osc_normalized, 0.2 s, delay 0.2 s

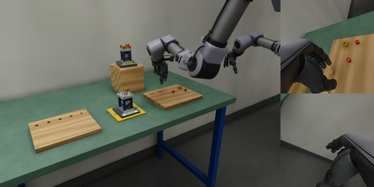R 612 -203 945, 4 -22 -97, 99 -12 7, 96, tips 15 -12 123, 26 105 124, 5 106 125, -16 106 122, -40 102 103. L 530 296 956, 0 0 -100, -82 58 0, 36, tips 15 -22 124, 23 -72 126, 5 -72 125, -11 -40 66, -27 -38 60. Base. Camera -517 721 1365, 88 -25 -40, -28 -96 -3

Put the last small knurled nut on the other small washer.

[0.000, 0.000, 0.000, 0.000, 0.000, 0.000, -1.00, 0.000, 0.000, 0.000, 0.000, 0.000, 0.000, 0.000, 0.000, 0.000, 0.000, 0.000, 0.000, 0.000, 0.000, 0.000, 0.088, -0.272, -0.085, -0.001, 0.002, -0.102, 0.26, 0.000, 0.000, 0.000, 0.000, 0.000, 0.000, 0.000, 0.000, 0.000, 0.000, 0.000, 0.000, 0.000, 0.000, 0.000, 0.000, 0.000, 0.000]
